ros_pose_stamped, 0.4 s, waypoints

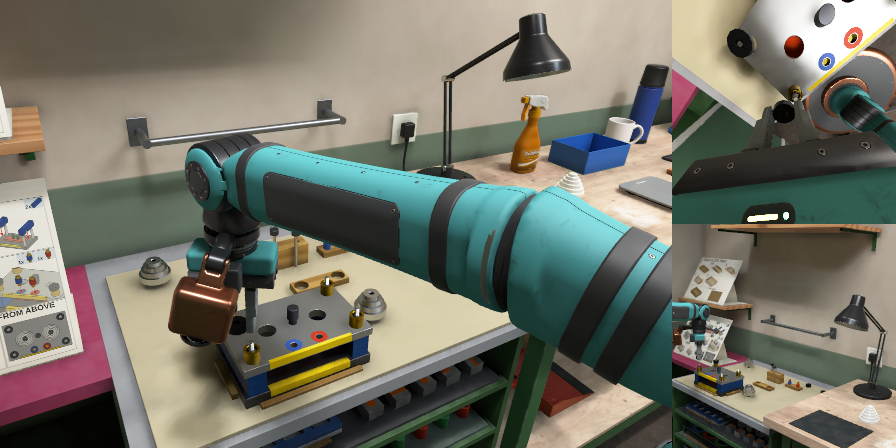R 468 -26 152, 0 1 -100, -78 -62 -1, 28. Camera 8 333 601, 56 -69 -45, -77 -64 4
pose: {position: {x: 0.4680, y: -0.0257, z: 0.1517}, orientation: {x: -0.901, y: 0.434, z: 0.001, w: 0.004}}
gripper: {position: 0.0283}

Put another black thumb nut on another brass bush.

pose: {position: {x: 0.4546, y: -0.0376, z: 0.1425}, orientation: {x: -0.983, y: 0.185, z: 0.000, w: 0.001}}
gripper: {position: 0.0000}
